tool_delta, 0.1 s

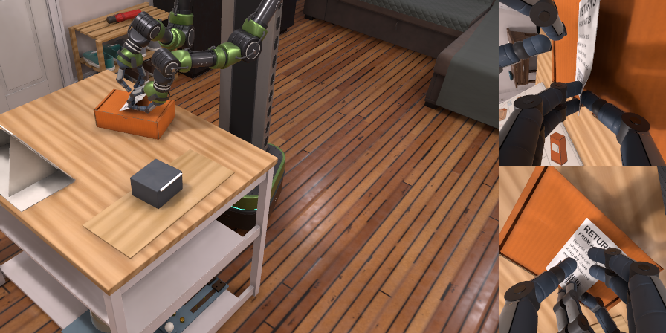R -375 914 1558, 0 100 0, 86 0 51, 13, tips 0 -15 146, 12 14 147, -12 14 147. L -359 947 1488, -76 62 20, 60 79 -15, 0, tips 0 5 145, 12 -8 146, -12 -8 147. Base. Camera 1051, 4 63 78, 100 -6 0

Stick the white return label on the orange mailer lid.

R496497520500500500501t500499500i500500500m500500500 L500504499500500500501t500502500i500498500m500498500 B500500500
